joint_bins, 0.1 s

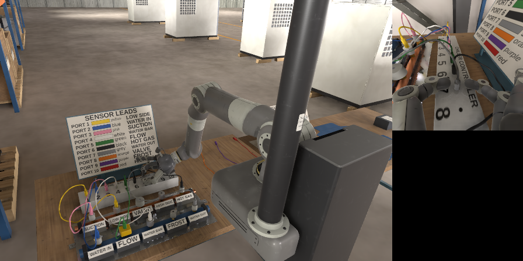R joints 0 86 -9 70 70 81 -84, 704 178 74, 21 87 -45, 97 -24 -2, 27, tips 0 -26 158, 30 124 158, 0 24 160, -30 119 162. Torso joints 982. Base. Camera -367 541 898, 76 -47 -45, -51 -86 3

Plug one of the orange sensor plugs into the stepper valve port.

128 127 128 129 128 128 127 43 128 128 128 128 128 128 128 128 128 128 129 128 128 128 128 128
